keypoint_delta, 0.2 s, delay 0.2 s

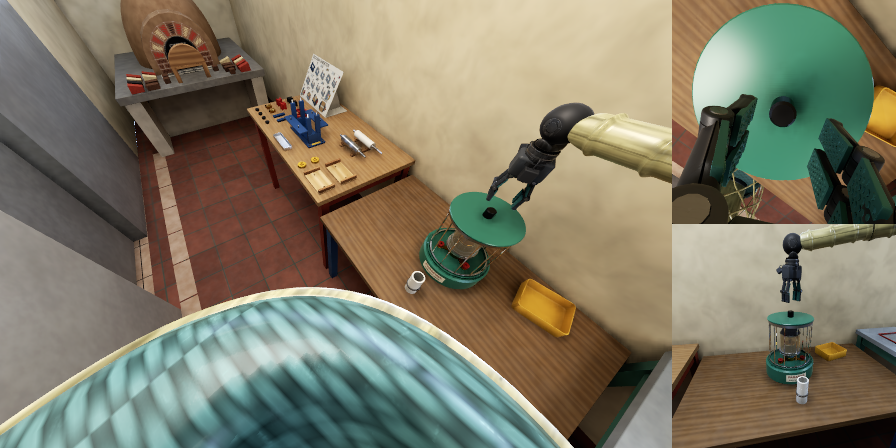R 517 496 485, 0 100 0, 85 0 -53, 58. Base. Camera 1625, 0 79 61, 100 0 0

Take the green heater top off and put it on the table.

R499512500504501499495501503 B500500500
